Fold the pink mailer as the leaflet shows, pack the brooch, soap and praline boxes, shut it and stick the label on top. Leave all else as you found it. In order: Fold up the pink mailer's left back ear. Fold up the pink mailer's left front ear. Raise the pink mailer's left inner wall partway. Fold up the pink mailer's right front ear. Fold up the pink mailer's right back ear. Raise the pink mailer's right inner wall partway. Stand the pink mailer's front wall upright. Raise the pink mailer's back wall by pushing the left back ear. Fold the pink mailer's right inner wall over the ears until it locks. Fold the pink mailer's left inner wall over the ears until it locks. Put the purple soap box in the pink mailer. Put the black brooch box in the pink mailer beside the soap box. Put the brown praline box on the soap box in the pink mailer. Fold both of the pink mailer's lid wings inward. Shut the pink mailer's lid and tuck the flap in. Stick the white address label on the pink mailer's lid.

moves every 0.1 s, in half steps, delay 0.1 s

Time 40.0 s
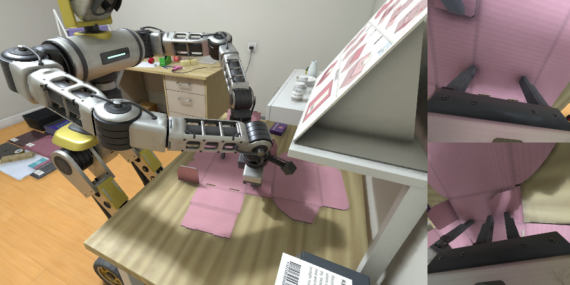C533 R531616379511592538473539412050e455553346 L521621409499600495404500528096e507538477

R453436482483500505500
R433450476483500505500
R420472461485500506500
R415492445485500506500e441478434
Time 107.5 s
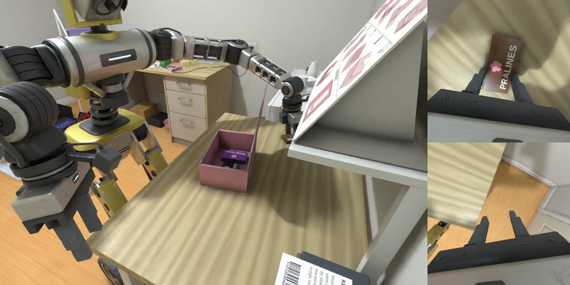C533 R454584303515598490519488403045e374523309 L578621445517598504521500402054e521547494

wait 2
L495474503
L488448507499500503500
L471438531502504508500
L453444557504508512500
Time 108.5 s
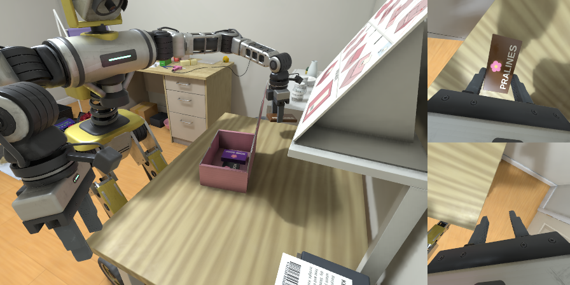C533 R454584303515598490519488403045e374523309 L558601459508600503508502400054e512538516

L394460493496522505500
L393466478495522503500
L397472465494520501500
L402476453493520499500
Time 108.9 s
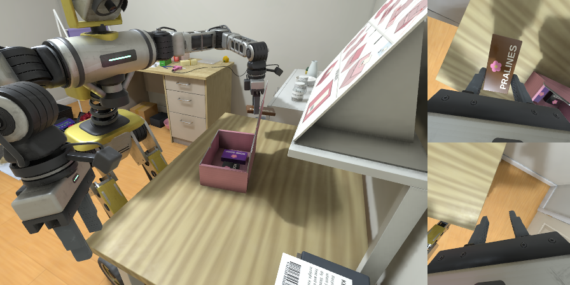C533 R454584303515598490519488403045e374523309 L536593455507600498492499400054e506537523

L410482442494518497500
L416488432495518496500
Re500500500 L428498421497516495500e544494442
L440506410497514495500e555494420
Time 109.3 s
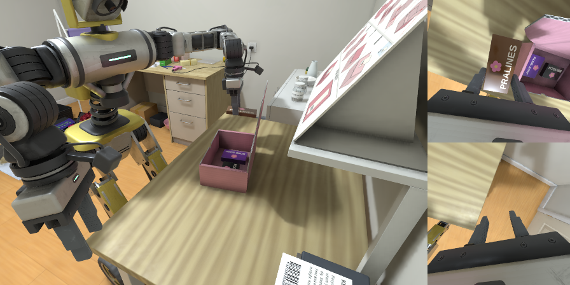C533 R454584303515598490519488403045e374523309 L518591441510599494479496402054e512536516

L457514403499510494500e558500396
L475524398501506493500e554506380
L498532399503502494500
L513534411503498494500
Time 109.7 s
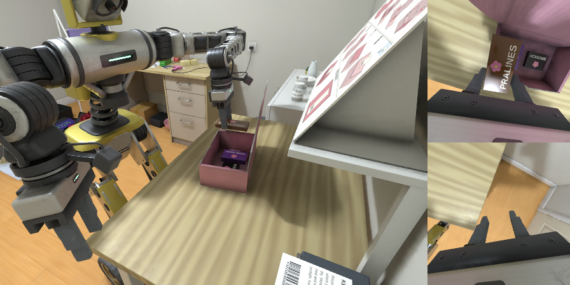C533 R454584303515598490519487403045e374523309 L512595419515599494474498403054e523537492

L515524447503498496500
L507508483
hold
hold
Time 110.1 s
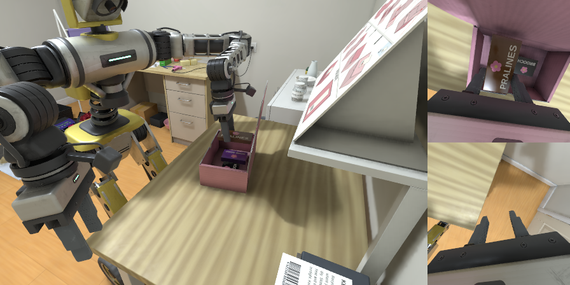C533 R454584303515598490519487403045e374523309 L514598412517599496475500403054e524539484

L500534500
L500568500
L501574502
L501560502
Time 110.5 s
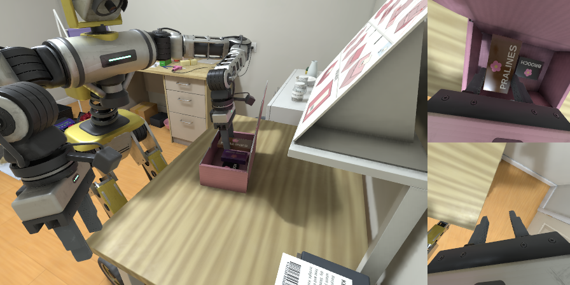C533 R454584303515598490519488403045e374523309 L514610412516599496475500403054e524544483

L498540501
L498522501
L500510500
L500502500500500500512
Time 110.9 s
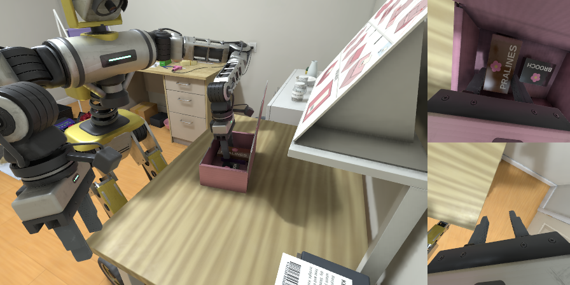C533 R454584303515598490519488403045e374523309 L514616412517599496475500403054e524547483

hold
L500500500
hold
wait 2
L500462500e503474501
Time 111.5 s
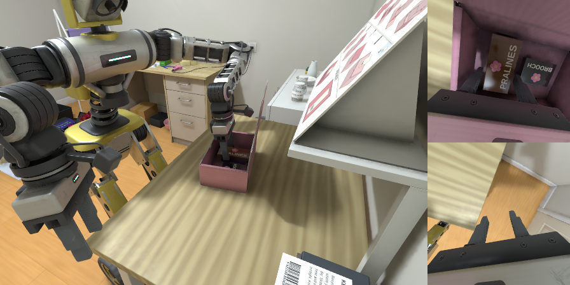C533 R454584303515598490519488403045e374523309 L514616412516599496475500403066e524547483

L500422500500500500497
L500406500500504500500
L500408504502512499500
L501410520502532499500
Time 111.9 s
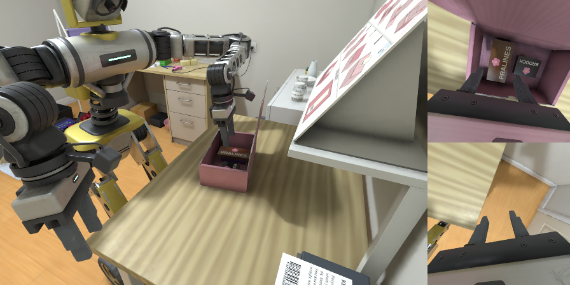C533 R454584303515598490519488403045e374523309 L514597413517598495471500404066e524538485

L503416535500548500500
L500444534500540500500
L498474522500524500497
L498492508
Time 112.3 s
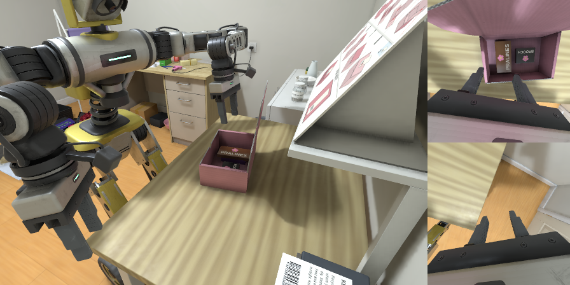C533 R454584303515598490519488403045e374523309 L514585419515598490446500416060e522533494

L499498503501502502497
hold
L502502499500500500497
hold
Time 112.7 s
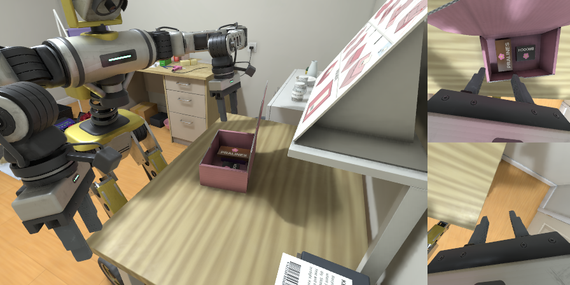C533 R454584303515598490519488403045e374523309 L514584419514598490445500417054e522533495

L500500500500500500497
hold
L500500500500498500497
hold
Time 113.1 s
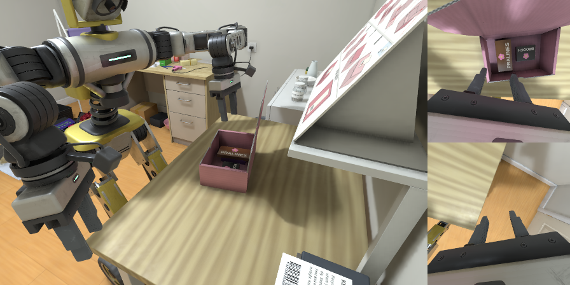C533 R454584303515598490519488403045e374523309 L514584419515598491445500416048e522533495

L500500500500500500497
B499500501
B495500510
B488500526
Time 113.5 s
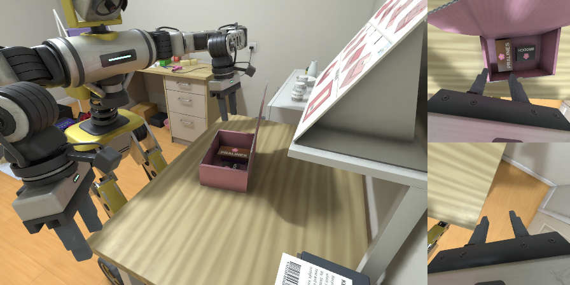C533 R455585304515598491520488403045e375523309 L513585421515599491446500416045e521533496

R501498502 B481499543
L499500503 B475499556
R501500502 B471498563
R501500502 L499500503 B471498563
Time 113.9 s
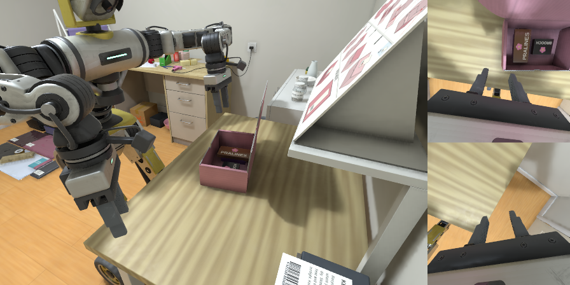C533 R466584317516598493535488407045e386523310 L505585442516598493460500408045e501533518

B474499557
B479499546
B486499531
L501500496 B495500513
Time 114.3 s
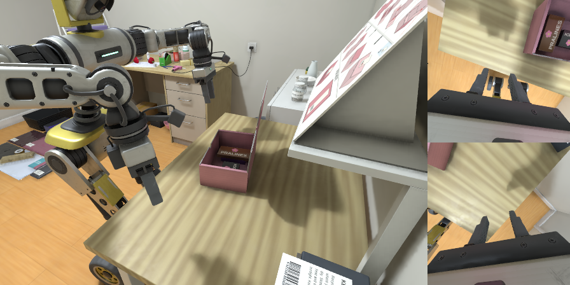C533 R474584331517598495548487413045e396523313 L494584461517598495473500404045e479533535

R499502496
hold
hold
R498498500
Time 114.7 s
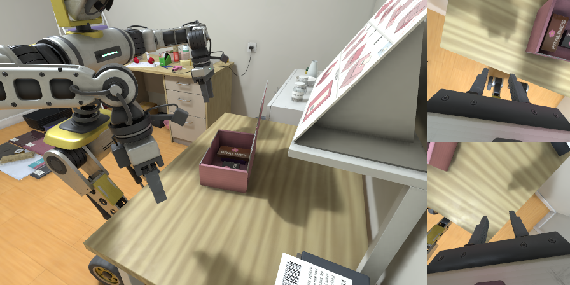C533 R474584331517598495548488413045e396523313 L495584460517598495473500404045e480533535

hold
hold
R529482515507484495500 L536478497499526496500
R558464528514468487500 L574458494496554491500
R569456534517464485500 L590452492496564489500
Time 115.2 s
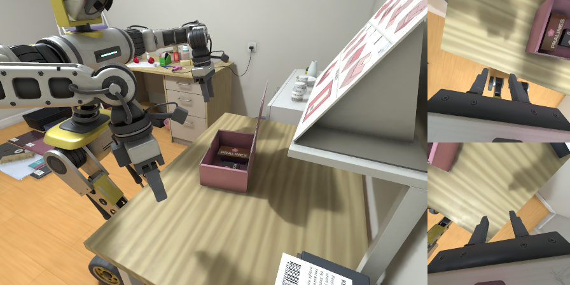C533 R478582333520598500555489417045e399522313 L500581460518598493461500408045e479532535

R569458534520464486500 L587452486496564489500
R571460532519464484500 L585454478494564487500
R573464529519464484500 L587458474492564487500
R574466529519462482500 L583462466491564485500e519490468
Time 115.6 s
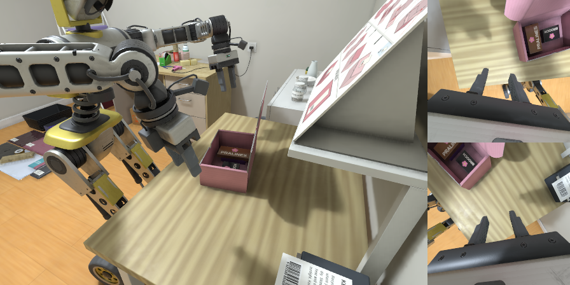C533 R493573340528594521574492433045e409521316 L519571456520596479423502436045e481531532

R576470527519462482500e557500520 L580468459491564485500
R576480527519464482500 L574476450489564484500
R576492529519464482500 L565488445489562484500
R567512530517466485500 L550510442492562487500
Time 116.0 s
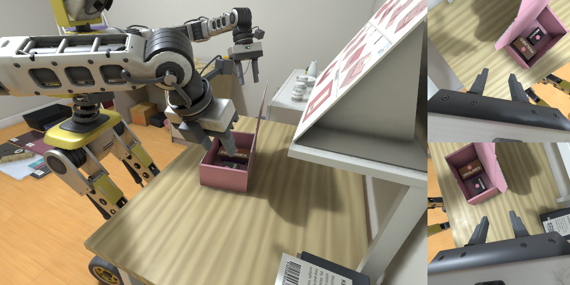C533 R510567347531585542589490455045e423523321 L536565447516592463403508478045e486531522

R555524533514470487500 L534526443494562489500
R536526530508476490500 L516536456497552492500
R521522525505484495500 L503534473499540496500
R508514513502492498500 L498520488500522498500
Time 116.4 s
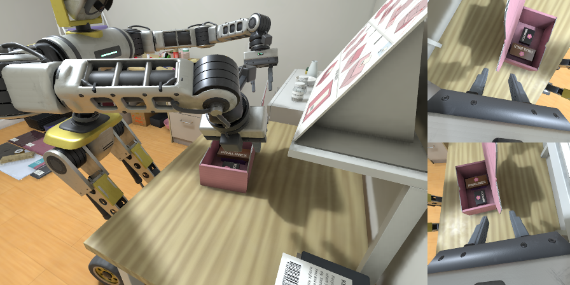C533 R520572353527579556595486474045e434529327 L542571436504590456403513519045e491536510

L497508496
R500500500
hold
R502502500 L500502500
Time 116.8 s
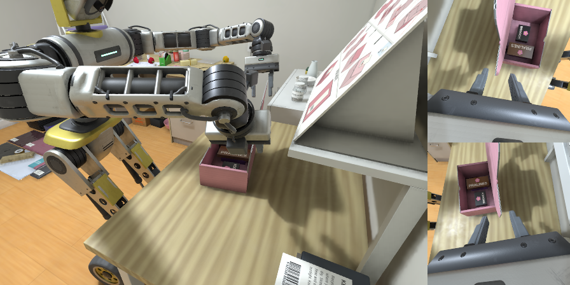C533 R521573354526578557596486476045e435530327 L542572435502590455404514525045e491536510

R506512509 L501514494502500500500
R510524519500498500500 L503528485502502500500
R512532522 L503536481
R510530521500498502460e517504513 L501534486500502502460
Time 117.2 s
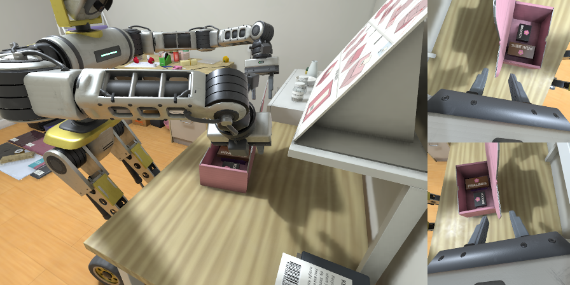C533 R522576357525578557596486476045e437532329 L542576433501590456404514526045e491538508

R495518517501498508460e510502508 L489522494501500508460
R481506510502500512460e500498500 L478510500502500512470
R479504506501500504487 L480504504501500504500
R485502505499502494500 L484504503499496494500
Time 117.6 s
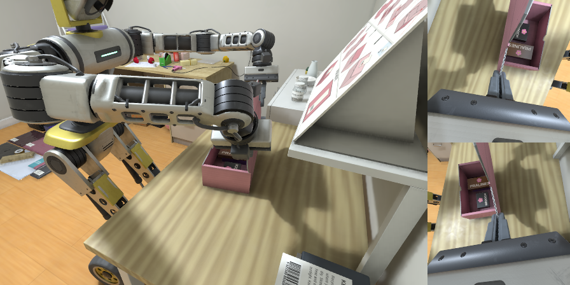C533 R521580360521579558597491477002e437531329 L539580432497590457404509526002e491540508

R483504505501520492500 L480504504497480492500
R477506508503542493500 L476506504493460495500e485500554
R472508513505558495500 L472506501492442499500e485494550
R471508518508566497500 L471506499490434502500e487494539
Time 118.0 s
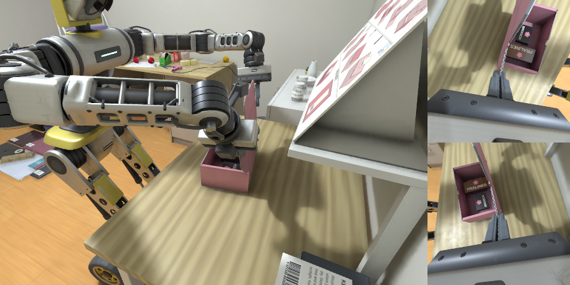C533 R517580361538576552589486456002e423529320 L535581433511588455401514505002e488540518

R477506518508558499500e450462483 L475506496492442501500
R483506517508546501500e477458498 L481504495494452503500
R486504515506540501500 L487504494495458505500
R486506515506538501500e497466507 L487504494494460503500
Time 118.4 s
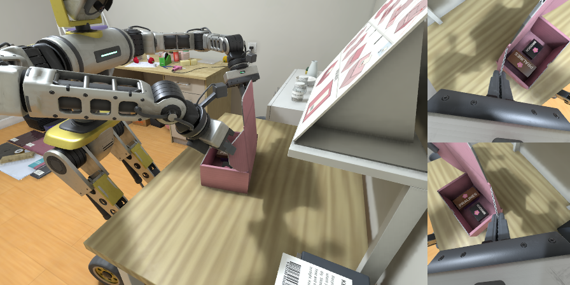C533 R512581365559572536563487424002e416520318 L530581432529586457408513464002e487539522

R489506516506536501500e501486504 L486504492496462503500
R491506518506538501500e504510499 L488504492496462503500
R491506520506538501500e508528497 L488504490494462503500
R493506520506540499500e513542495 L488504490494458503500
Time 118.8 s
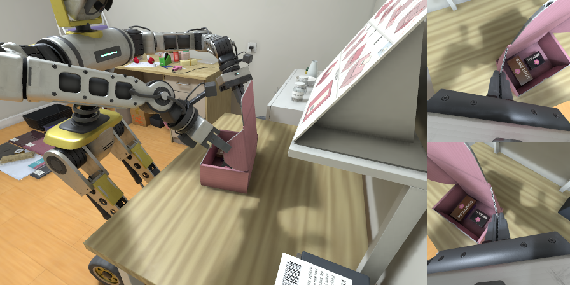C533 R510581368568570521539490408002e416521318 L527582431540584463422510439002e487539520

R493510526508552497500e531558502 L483506485492446501500
R494512532511566492500e559556520 L480508479489434498500
R496512535512574490500 L479508475485426497500
R500510535514572489500 L483508475483428497500
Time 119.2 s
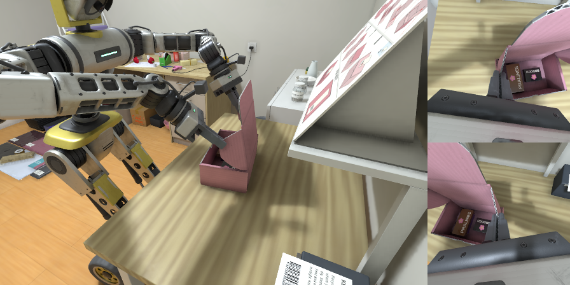C533 R508582374576565494496495400002e427531322 L523583427555580476455504411002e490541510

R496514525509552484500 L485512483486448490500
R491520516502528477500 L482516493489472482500
R483528507497510470500 L480524502491490471500
R480534504493504463500e508550511 L478530504491498463500
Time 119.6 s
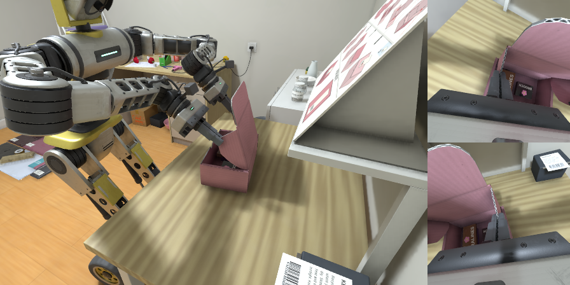C533 R506585379580553472465504406002e437540329 L520585424570571487486496401002e491546502

R480538504491502461500e511552516 L479534506491500461500
R482538503491502463500e512554520 L483534505491500461500
R486532503492502469500 L486528503492500469500
R490524500494500481500 L492518501496500478500
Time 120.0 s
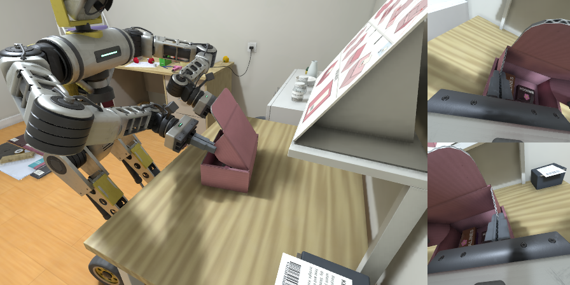C533 R502592380592524469466507406002e439551333 L515592425587545483484492402002e490554501

R496514499498500490500 L496508501498500490500
Le501496496
hold
hold
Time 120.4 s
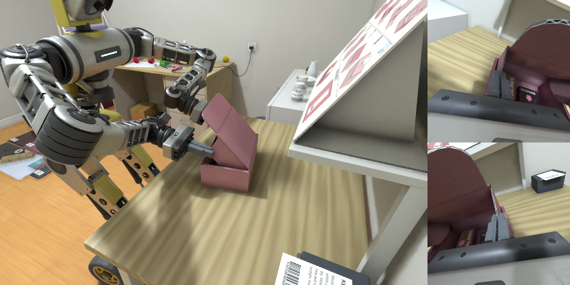C533 R501594380594517469467508406002e439553334 L514594425590539482484492402002e490555500

hold
hold
hold
L502500498
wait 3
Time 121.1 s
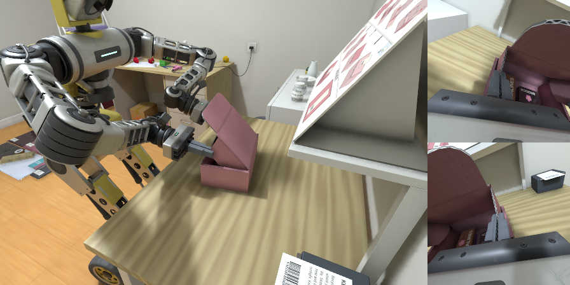C533 R501594380593517469467508406002e439553334 L515594425590539482484492402002e490555500

L500502500500500502516
hold
hold
hold
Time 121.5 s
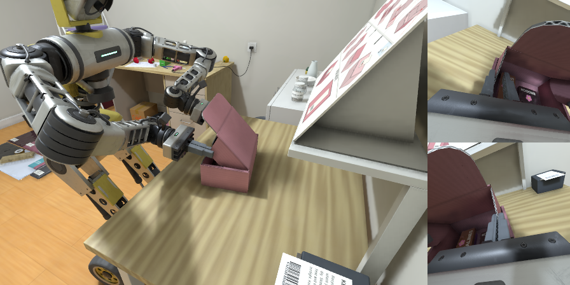C533 R501594380594516469467508406002e439553334 L515594425590539482484492402018e490555501

L488494502502502500500
L463482511508508499500
L444464518514516501540
L440442519525528512540e505446530
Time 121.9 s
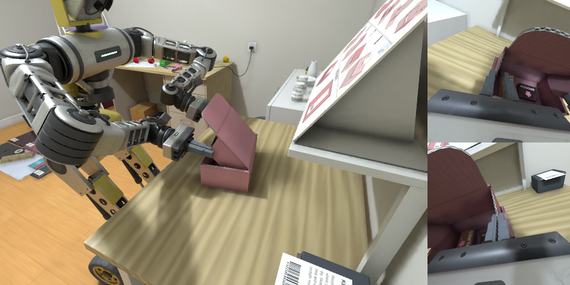C533 R501594380594516469467509406002e439553334 L508590427589540478478497403032e490553502

L454430515532538521532e504416546
L471428507535544526500e496408558
Re500500500 L486432499536546528500e488412559
L498436490534548528500
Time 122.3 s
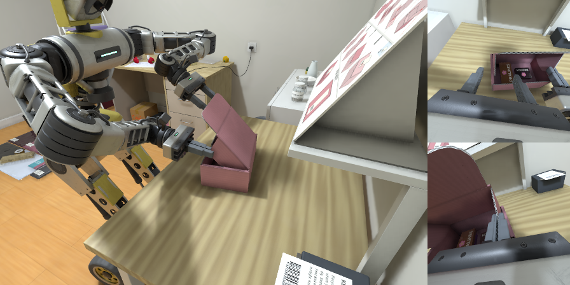C533 R501594380594516469467509406002e439553334 L500575429571562466448514416064e490535514

L507440484532548529500
L514446479532548531500
L520454476532550529500
L524460473529552527500
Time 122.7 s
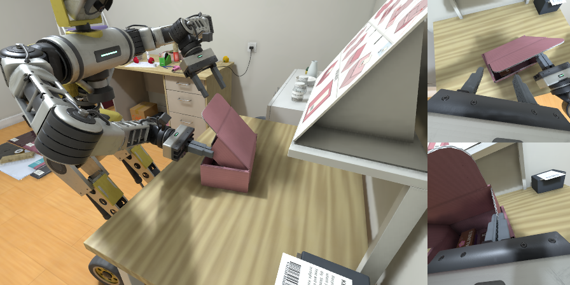C533 R501594380594516469467508406002e439553334 L503563425542583463419517444064e487523517

L525468469529554525500
L528476466531554523500
L532486464534554518500
L536500461535554512500
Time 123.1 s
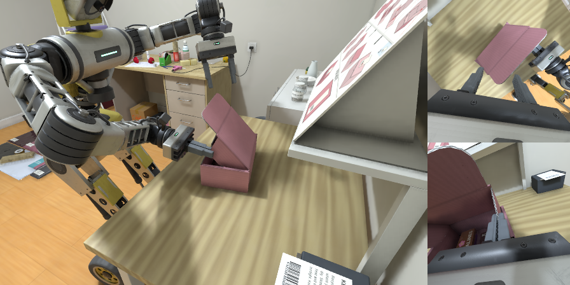C533 R501594380594516469467508406002e439553334 L509557418514595473402509484064e490520502

L536514461534550506500
L530528466531542500500
L523532471526532495500
L518532476519522492500
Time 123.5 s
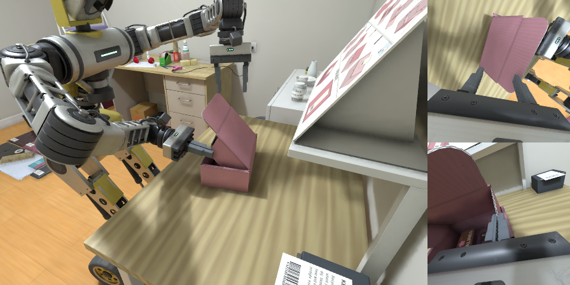C533 R501594380594516469467508406002e439553334 L515562410505600492402507518064e490519482

L513526483513514494500
L507514493507506495500
L502502498502502498500
hold
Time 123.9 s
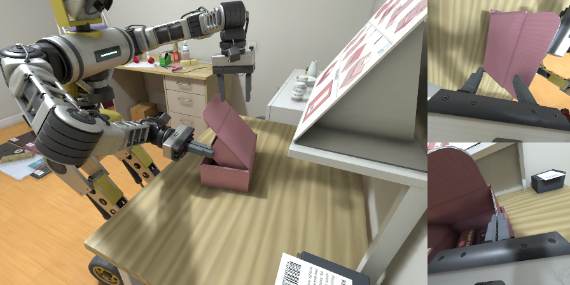C533 R501594380594516469467508406002e439553334 L517565408508600498404509525064e489520476

hold
L491512506
L479524508500498500500
L473532509e506508519
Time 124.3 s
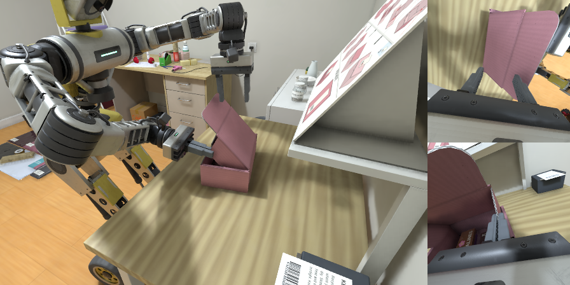C533 R501594380594516469467508406002e439553334 L515567409508600498403509524064e490521478

L471534507e504504522
L477542506e505512515
L483548505
L494550503
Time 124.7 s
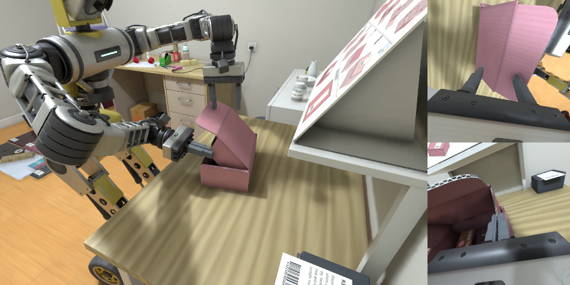C533 R501595380594516469467508406002e439553334 L510575410508600498403509524064e491524482

L504546499
L512540498
L516534497
L518528497
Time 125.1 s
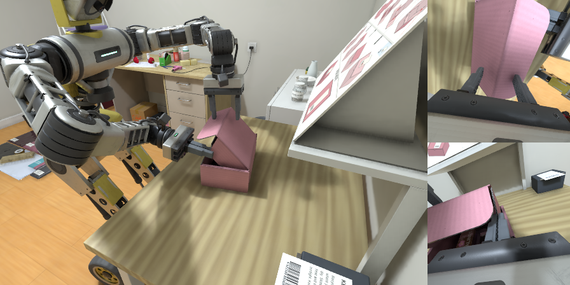C533 R501594380594516469467508406002e439553334 L511582409508600498403508524064e491528481

L514520497
L502504502
L492492503
L489484504
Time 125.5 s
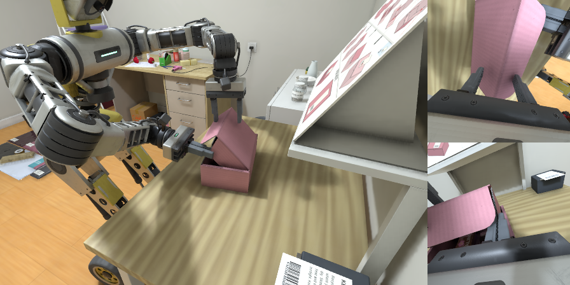C533 R501594380594516469467508406002e439553334 L511582409507600498403508524064e491528481

R500500500500500502514 L491482504
hold
L500498500
R500500502500500502500
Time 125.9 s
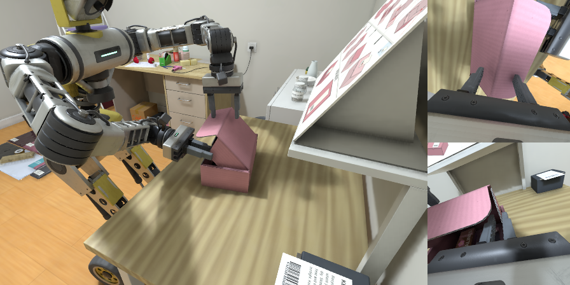C533 R501594380593517469467508406016e439553334 L510580410508600498403508524064e491527482

R494500503498500502540
R473496507494492503540
R451494509487482508514e468498469
R456494504482472522500e456476457
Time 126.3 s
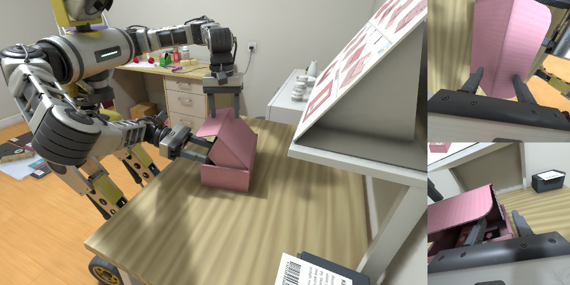C533 R496594381595519474473503404059e436553331 L510580410508600498403508524064e491527482

R471498499476464535500e452440450
R485498497475460539500e441430446
R489498494475456541500e425438449
R490496492477452539500e416446452
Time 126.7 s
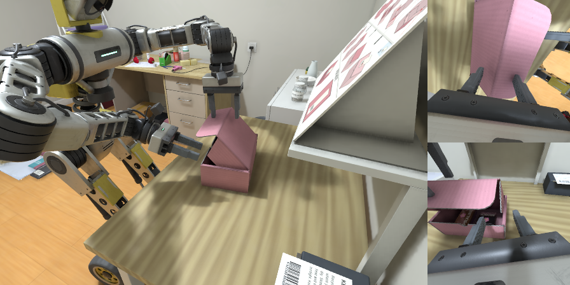C533 R491593381590543496504481402059e423540320 L510580410508600498403508524064e491527482

R492494491481450538500e422442465 Le500500500
R496494489482448536500e435442477
R500494488482448534500e462436495
R504492489485454527500e487428506
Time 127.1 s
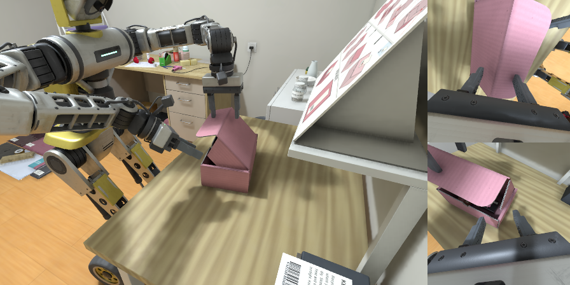C533 R490592378573566519546474415059e410527315 L510580410508600498403508524064e491527482

R505494493490460522500e508418519
R504496491491462520500
R508494486491468516500e522426533
R512494488490474514500e516464519
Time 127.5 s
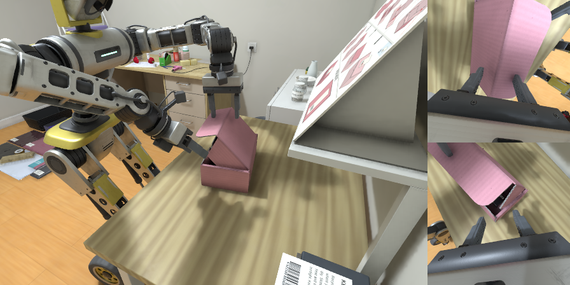C533 R492590376556577532570477433059e413510320 L510580410508600498403508524064e491526482

R510498490492474514500e511500504
R509498492494472513500e507524493
R515504491493466516500e519548490
R528510487488454523500e545558500
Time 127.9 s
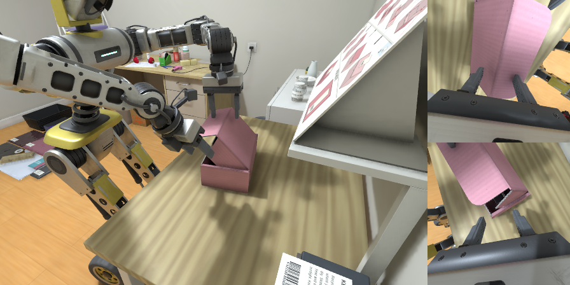C533 R494590373540584537585481451059e416514320 L510580410508600498403508524064e491527482

R541524492491454528500e577554522
R550544509498464531500e600546547
R544554516500480524500e586538549
R522548508500492510500
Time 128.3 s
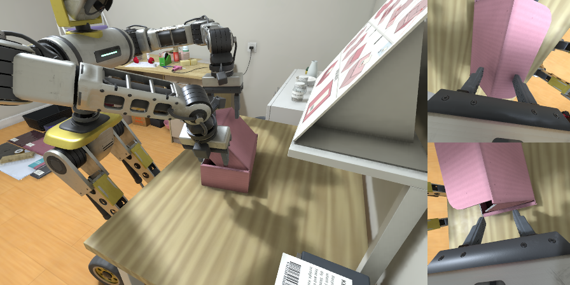C533 R504598374511590542597500476059e434525328 L510580410508600498403508524064e491527482

R506534499
R502520498 L500500500
R502514498
R500514498
